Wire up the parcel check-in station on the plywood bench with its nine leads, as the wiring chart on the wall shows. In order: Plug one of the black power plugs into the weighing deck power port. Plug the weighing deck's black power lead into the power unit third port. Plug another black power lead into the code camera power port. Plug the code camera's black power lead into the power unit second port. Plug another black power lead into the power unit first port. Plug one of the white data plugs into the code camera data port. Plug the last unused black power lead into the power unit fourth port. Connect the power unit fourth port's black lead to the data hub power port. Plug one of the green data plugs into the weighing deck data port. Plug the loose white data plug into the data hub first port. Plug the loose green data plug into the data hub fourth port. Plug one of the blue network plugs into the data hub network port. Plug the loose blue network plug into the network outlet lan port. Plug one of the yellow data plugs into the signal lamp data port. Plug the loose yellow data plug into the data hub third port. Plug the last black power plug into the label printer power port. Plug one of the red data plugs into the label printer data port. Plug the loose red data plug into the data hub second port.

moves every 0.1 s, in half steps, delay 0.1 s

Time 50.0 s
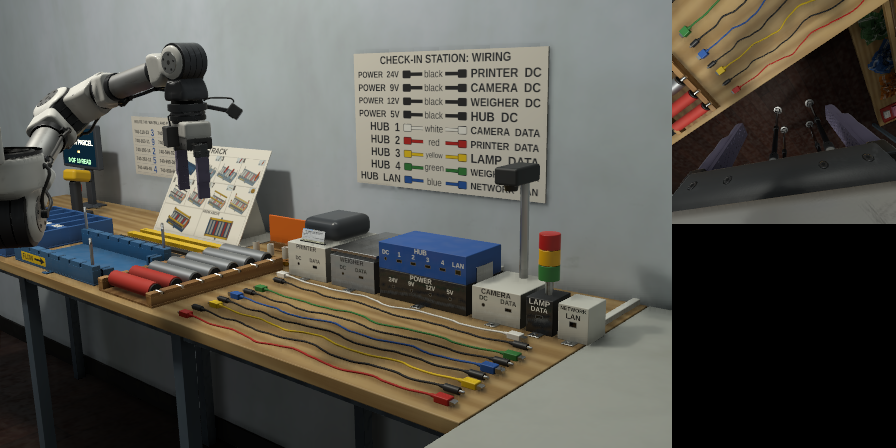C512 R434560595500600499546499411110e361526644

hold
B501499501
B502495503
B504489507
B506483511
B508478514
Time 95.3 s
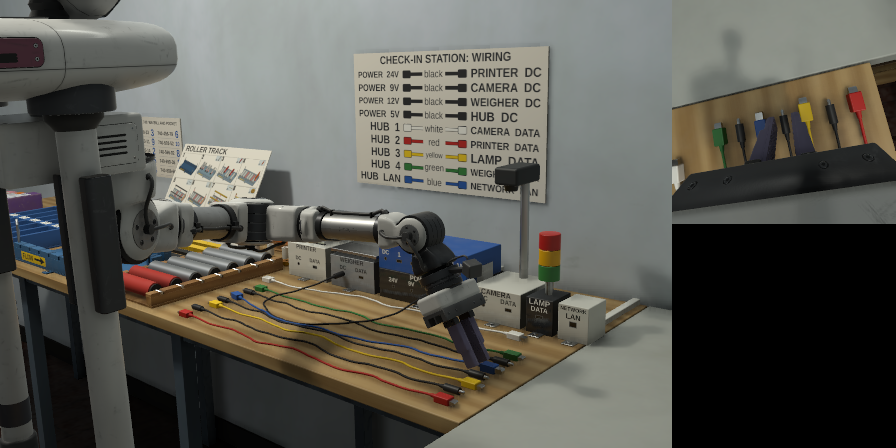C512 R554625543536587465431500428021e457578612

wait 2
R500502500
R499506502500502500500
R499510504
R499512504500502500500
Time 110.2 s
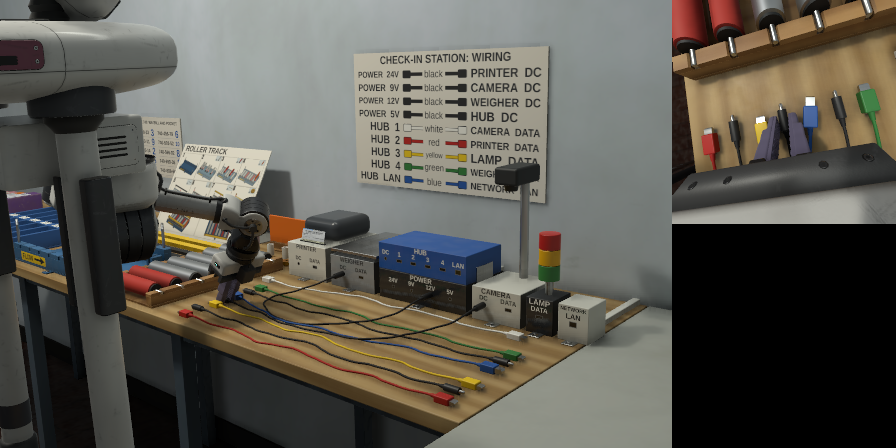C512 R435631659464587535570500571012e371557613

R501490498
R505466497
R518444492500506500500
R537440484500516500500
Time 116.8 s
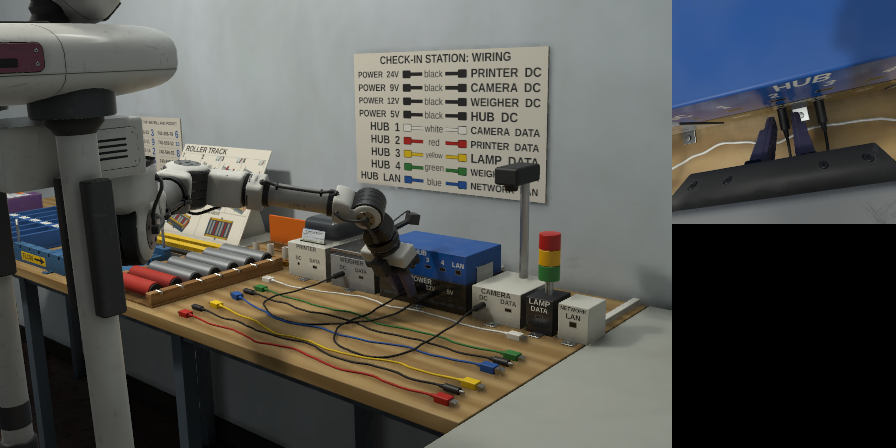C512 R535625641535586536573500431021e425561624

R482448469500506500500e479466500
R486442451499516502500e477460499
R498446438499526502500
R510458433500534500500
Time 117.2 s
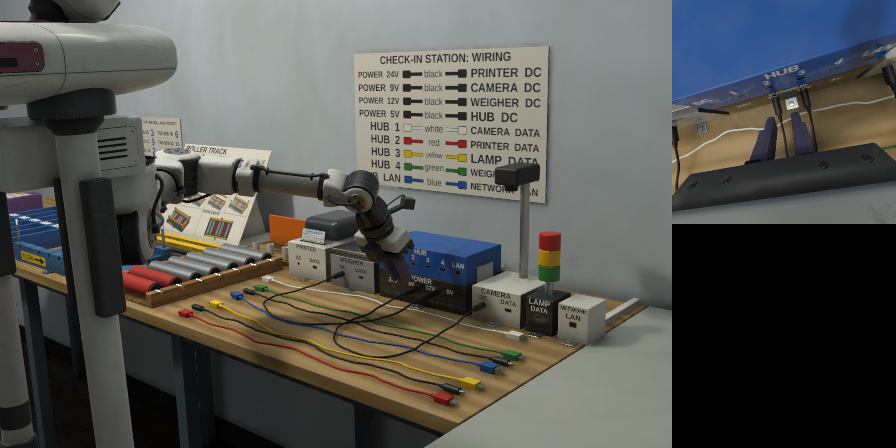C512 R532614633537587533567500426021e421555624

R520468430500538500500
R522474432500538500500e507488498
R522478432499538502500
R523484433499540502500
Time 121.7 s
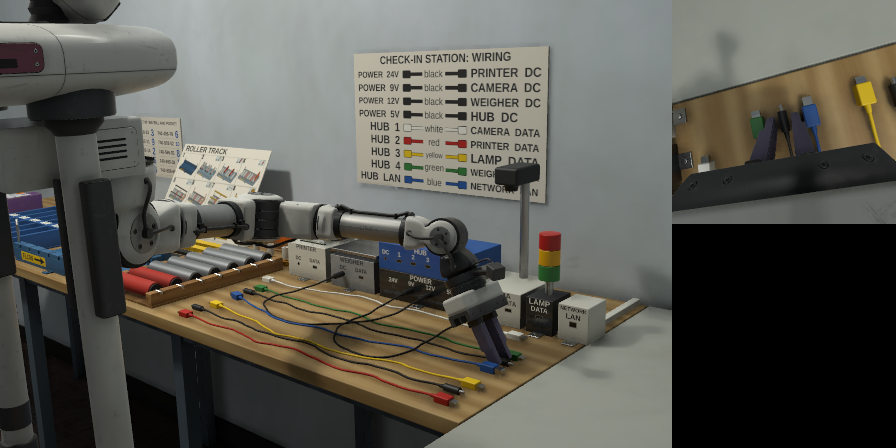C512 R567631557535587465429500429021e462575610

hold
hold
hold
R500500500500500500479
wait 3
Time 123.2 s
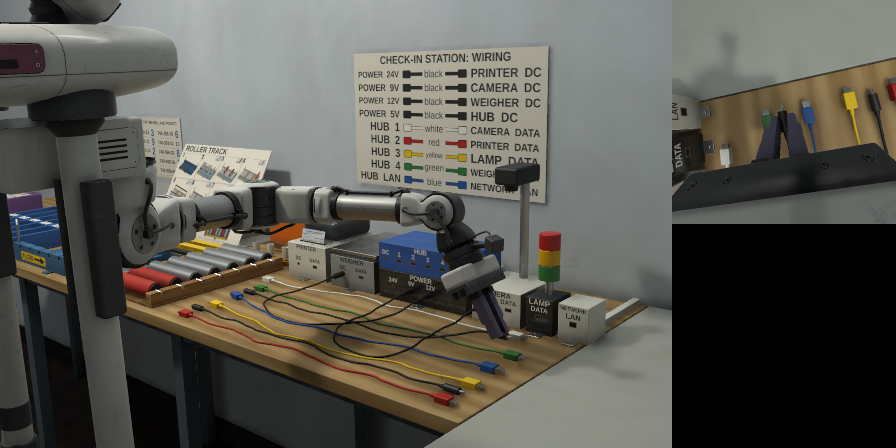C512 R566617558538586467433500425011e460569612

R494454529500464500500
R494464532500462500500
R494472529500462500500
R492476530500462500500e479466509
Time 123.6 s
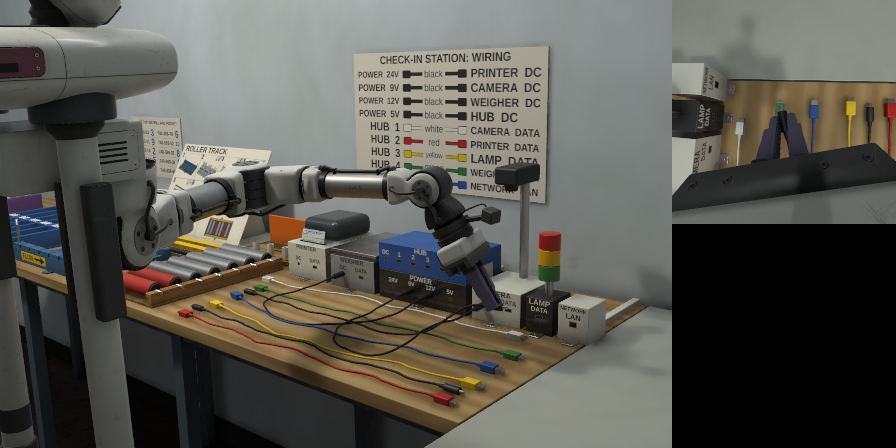C512 R565607564545586478455500411011e456561614

R492476530500462500500e481464507
R492476530500464500500e486466504
R492478530500464500500e487470502
R491478532500462500500e489470501
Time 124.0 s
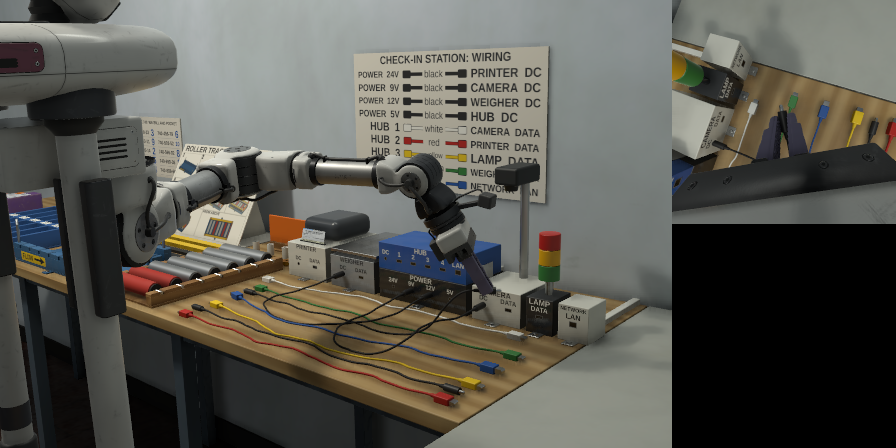C512 R563602570549586490481500402011e453554616

R487480534500462500500e486468501
R484480537500462500500e486472501
R480482538500462500500e486474501
R479484540500462500500
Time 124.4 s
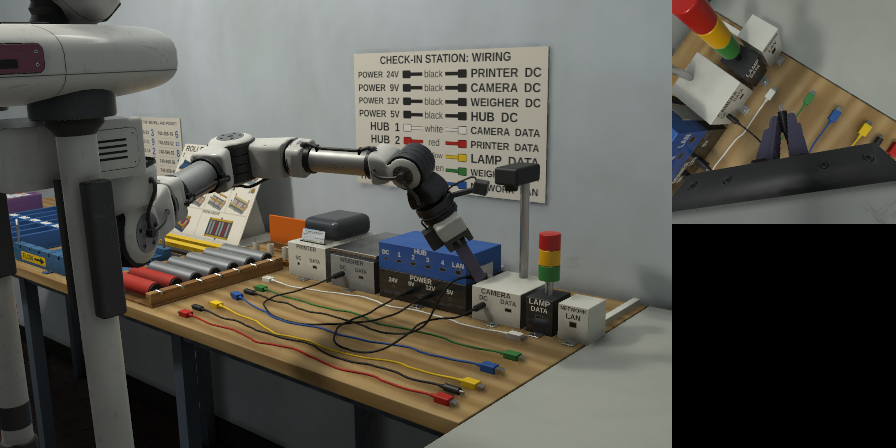C512 R561598578550586504509500400011e450548616

R472486545500462500500
R464490551500462500500
R449496559500464500500e457480510
R436506569502466501500e442486516
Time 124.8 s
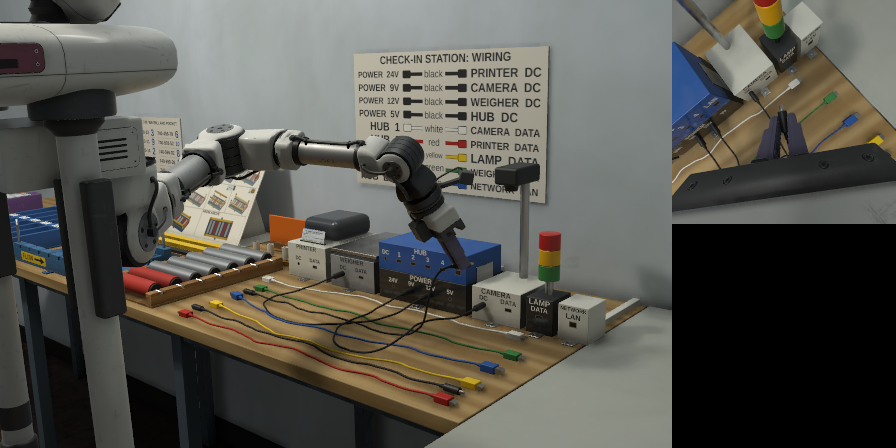C512 R554596587547586518536499407011e445544617

R425514575502468501500e429492518
R421518577500472500500e425500517
R421520577499472502500e420502516
R421524577499474502500e424506512
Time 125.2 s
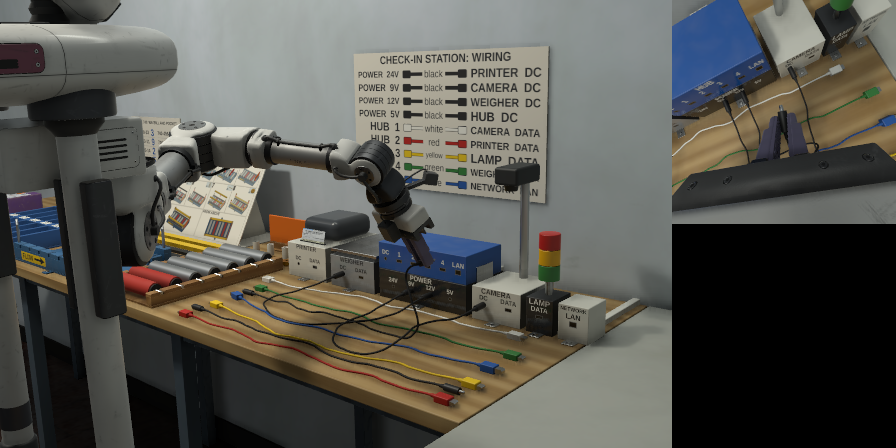C512 R540598601543586527554500416011e431542620

R425532578500476500500e427510508
R431540578500478500500e431516507
R439550577500482500500e439526506
R452560575500490500500e448534505
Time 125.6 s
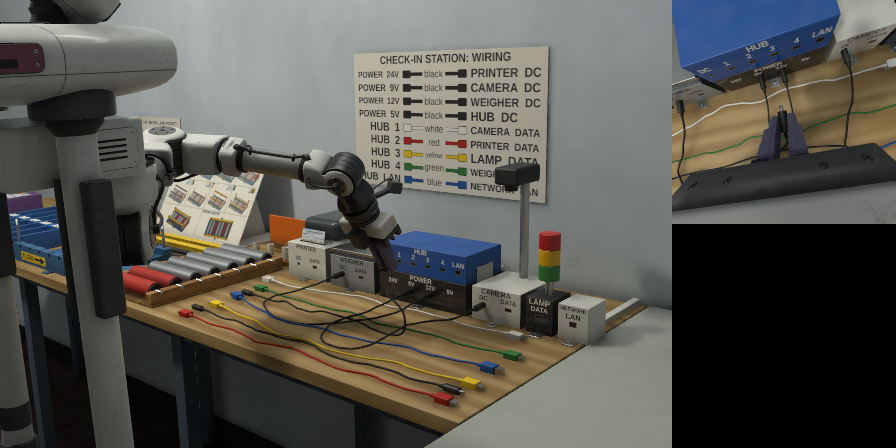C512 R523606620537586535569499428011e415544622

R463568574502494501500e462538504
R476570571e473538503
R495562567e492534503
R515544563500500500500
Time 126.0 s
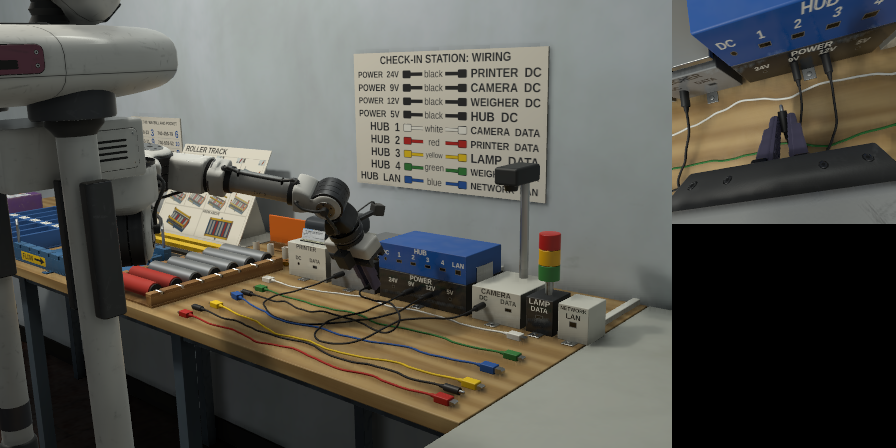C512 R516620636535587536572500431011e407552623

R528526550
R530514539
R525506526
hold
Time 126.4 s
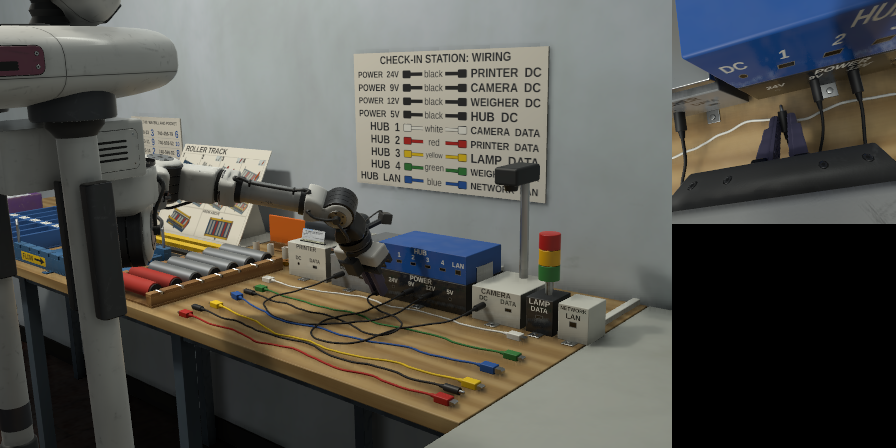C512 R522625646535587536572500431011e411557624

R505498504
R502498501
hold
hold
hold
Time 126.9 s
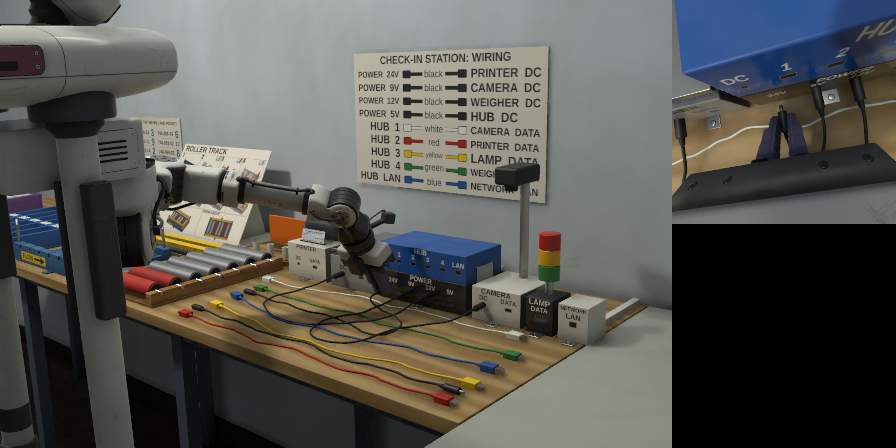C512 R523625647535586536572500431011e413558624

hold
R502500501
R505500504
R508498507
R509498508
R509498508e508492499
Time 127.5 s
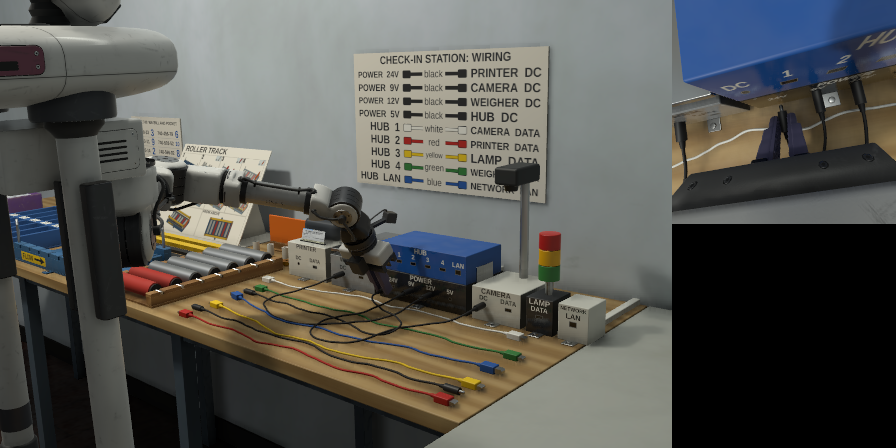C512 R524625648535586536572500431011e414558624

R509500508
R508500509
R508500509
R509500511
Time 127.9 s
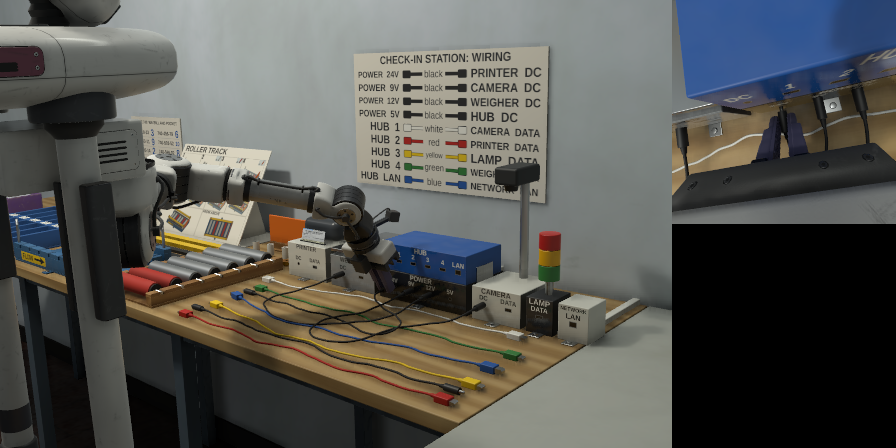C512 R525625649535587536572500431011e415557624

R512502513
R514502515
R515502516
R514502515
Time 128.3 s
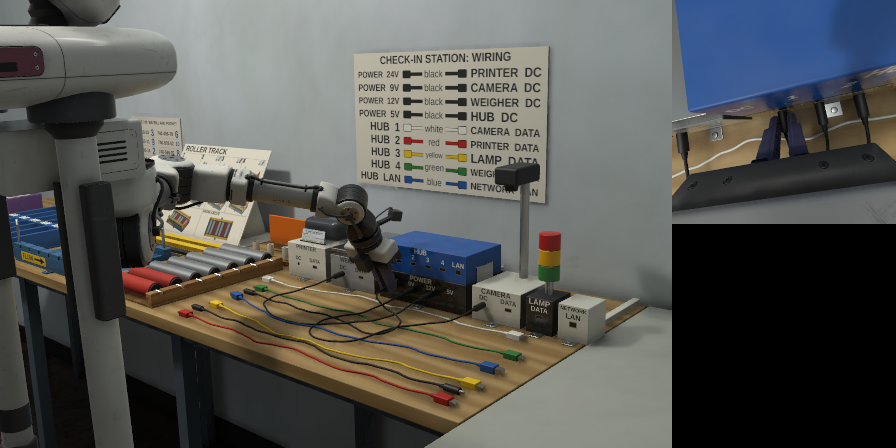C512 R526625650534587536572500431011e417558624

R517502517
R502502501501500498500
hold
hold
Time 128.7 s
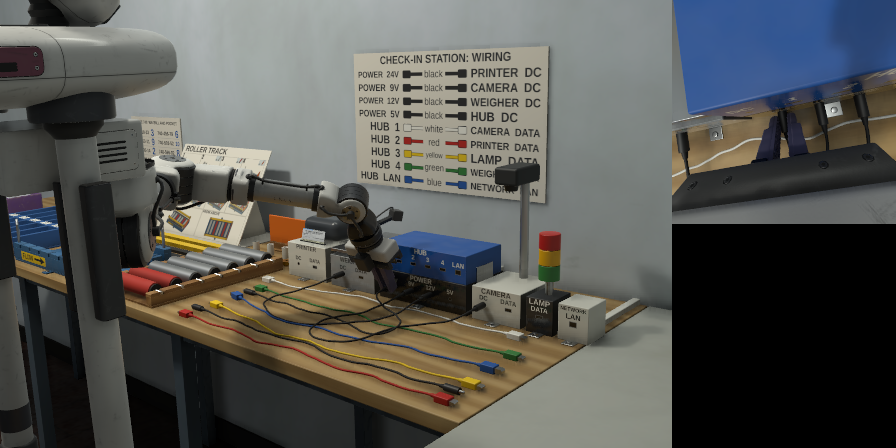C512 R526625650534587535572500431011e417558624

hold
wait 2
R502500501503502497500
R500500500
R498500499501500498500
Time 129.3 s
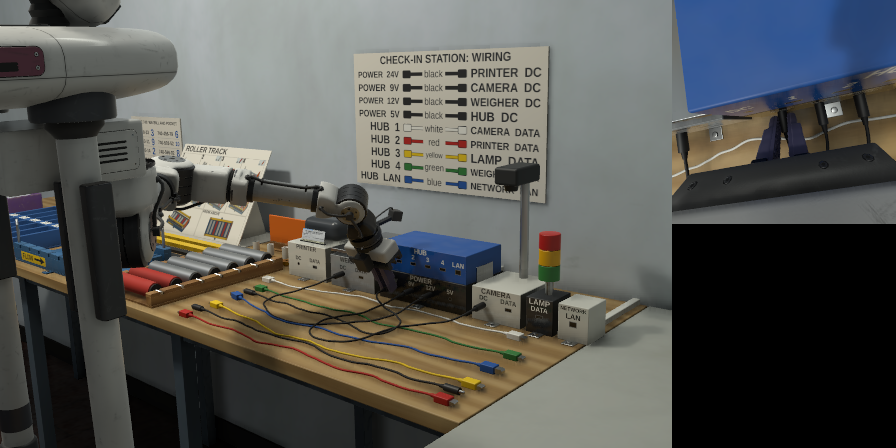C512 R526625650534587536572500431011e417558624

hold
hold
R500500497500500500517
hold
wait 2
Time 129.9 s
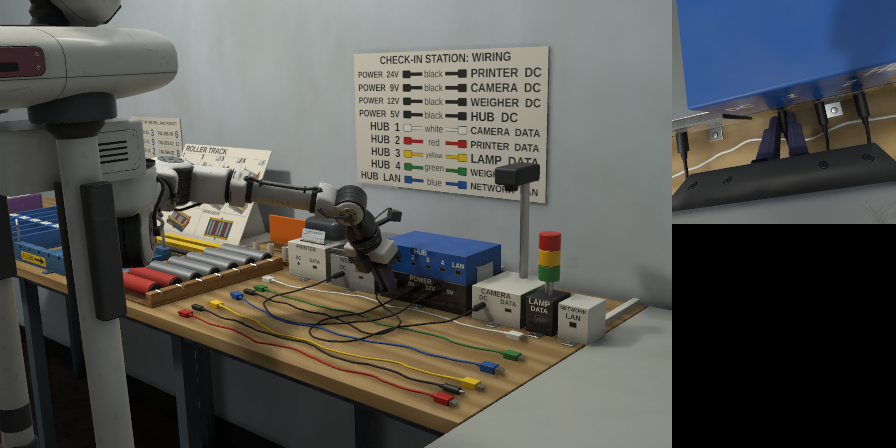C512 R526625650535586536572500431011e416559624

R500500500
hold
R498496499
R491480489
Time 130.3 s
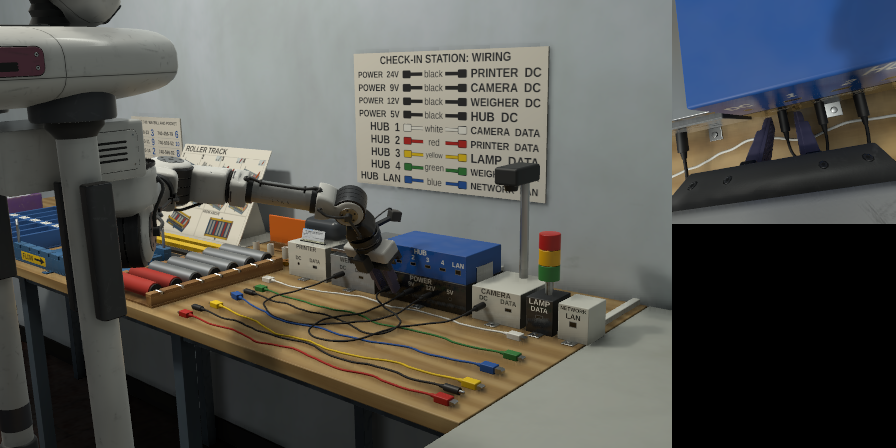C512 R526625650535586536572500431028e416559624

R481460479500502500500
R483446462500508500500e477462496
R492442445499516502500e481456494
R506448431499526502500
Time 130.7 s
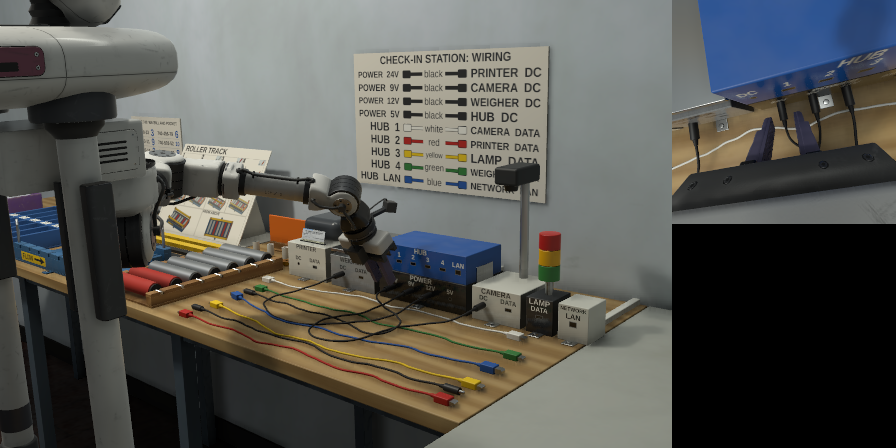C512 R524618646536586535570500429028e412554624

R517460422500532500500
R525468421500536500500
R530472425500538500500e511492499
R536480431499538502500e521494500
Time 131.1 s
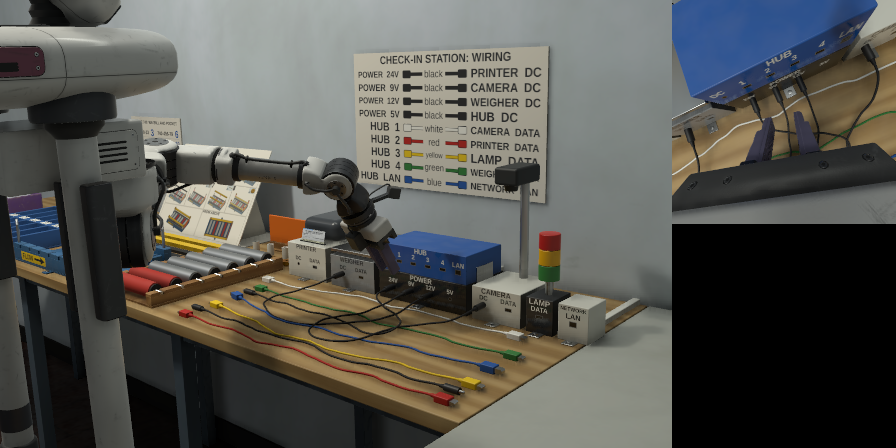C512 R526608630542586527553500416028e411549623

R541490437499538502500e528502501
R547498442500538500500e536510502
R551502446500536500500e541514501
R553506451500536500500e544520501
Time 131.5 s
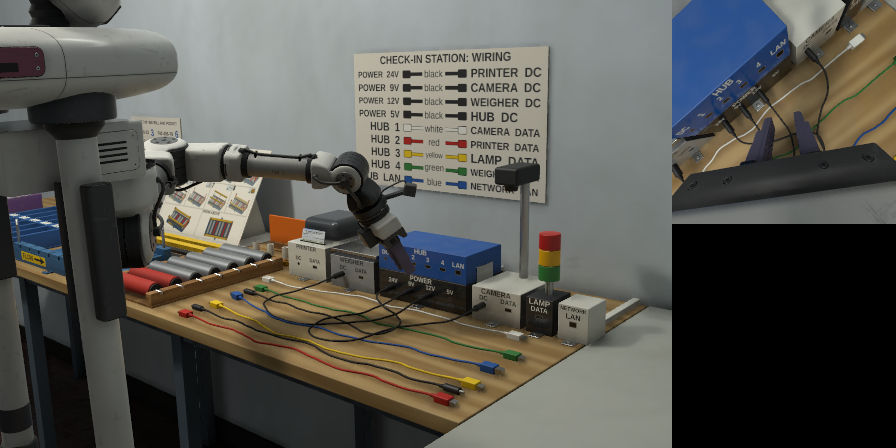C512 R535606616548587514528500404028e417549623

R556510456498538499500e548524499
R559514459498538499500
R561518460500536500500
R561520460500536500500
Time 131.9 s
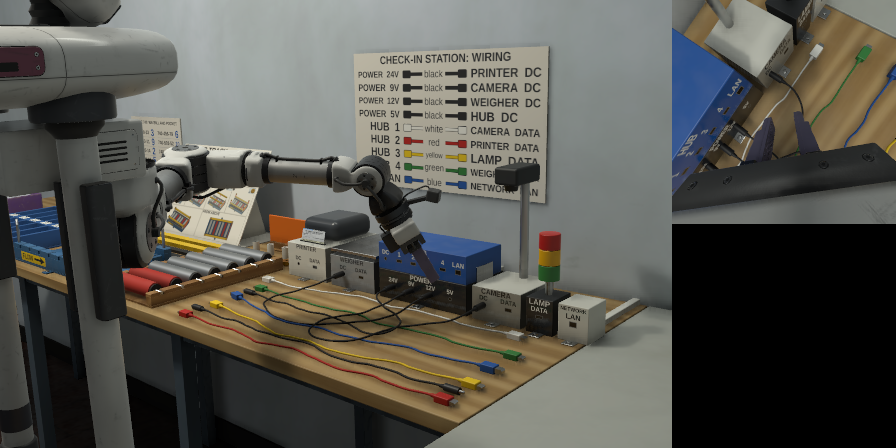C512 R545607608550587502504500400028e427554623

R562520461500538500500e567528486
R564520462500538500500e564526484
R564522462500536500500e571530479
R565526461500534500500e572530475
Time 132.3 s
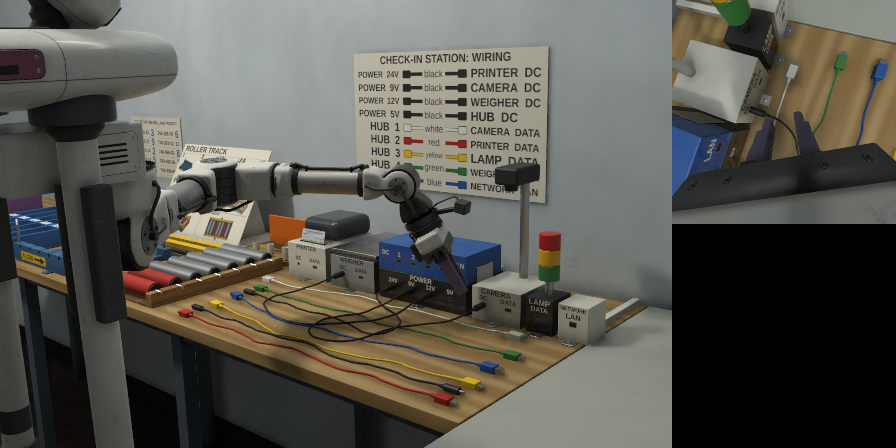C512 R560612598548587487474500404028e442560620

R566534459501532498500e574532469
R564538462501524498500
R554540467500514500500
R542538475500506500500
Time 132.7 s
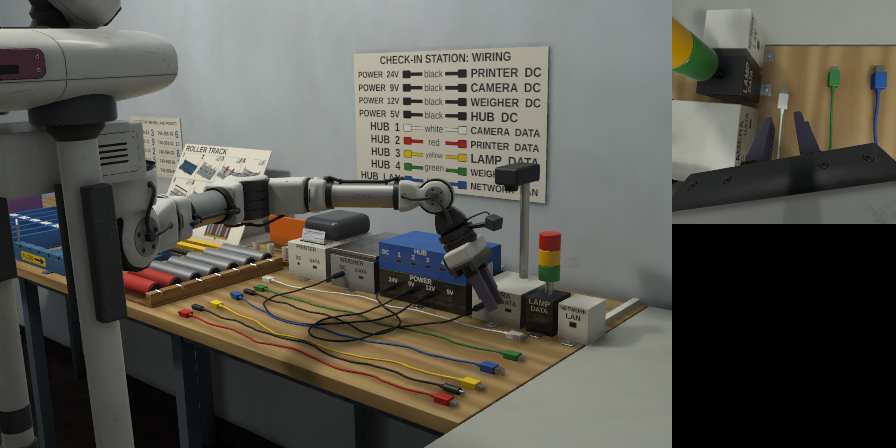C512 R573618590544587476453500412028e457567614

R531532482
R518520492
R508508497
hold
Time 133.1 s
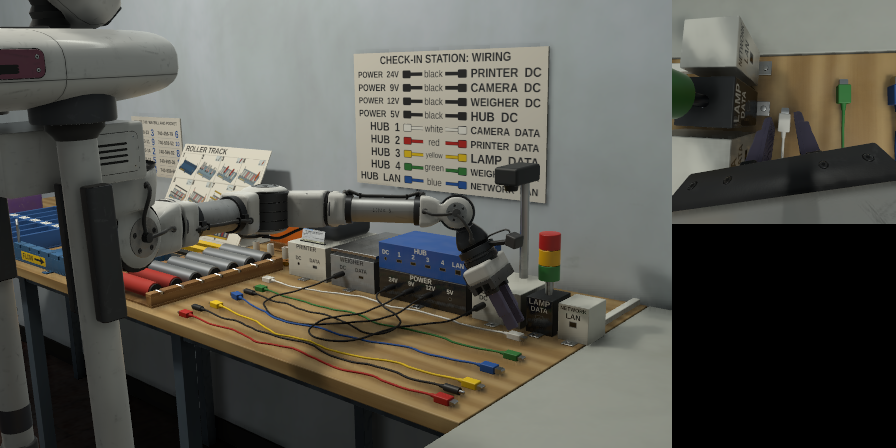C512 R580625586543587475450500413028e464572609

hold
hold
R500502500
R497506500500502500500
R497512500500504500500
